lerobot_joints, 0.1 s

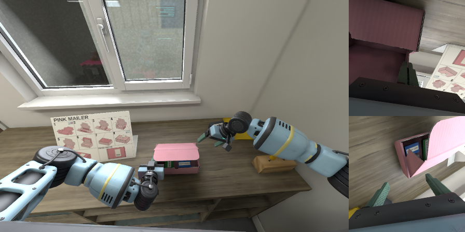R joints 73 44 -71 98 76 -65 48, 511 -163 185, 21 40 -89, -7 92 39, 96. L joints 75 27 -119 112 -16 -91 117, 455 117 113, 93 3 -37, -3 100 0, 2. Torso joints 503. Base. Camera 118 2 679, 78 3 -63, 3 -100 0
{"right_j1.pos": 73.5, "right_j2.pos": 44.3, "right_j3.pos": -71.4, "right_j4.pos": 98.1, "right_j5.pos": 76.5, "right_j6.pos": -65.2, "right_j7.pos": 47.9, "right_grip.pos": 87, "left_j1.pos": 74.6, "left_j2.pos": 27.4, "left_j3.pos": -118.5, "left_j4.pos": 111.9, "left_j5.pos": -16.4, "left_j6.pos": -91.3, "left_j7.pos": 117.0, "left_grip.pos": 2, "t1.pos": 503.2, "forward.pos": 0.0, "left.pos": 0.0, "turn_left.pos": 0.0}

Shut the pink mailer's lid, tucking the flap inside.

{"right_j1.pos": 73.4, "right_j2.pos": 37.7, "right_j3.pos": -70.1, "right_j4.pos": 86.7, "right_j5.pos": 85.7, "right_j6.pos": -67.4, "right_j7.pos": 39.9, "right_grip.pos": 87, "left_j1.pos": 74.7, "left_j2.pos": 27.5, "left_j3.pos": -118.7, "left_j4.pos": 111.9, "left_j5.pos": -15.8, "left_j6.pos": -91.2, "left_j7.pos": 116.5, "left_grip.pos": 0, "t1.pos": 503.0, "forward.pos": -0.1, "left.pos": 0.0, "turn_left.pos": 0.0}
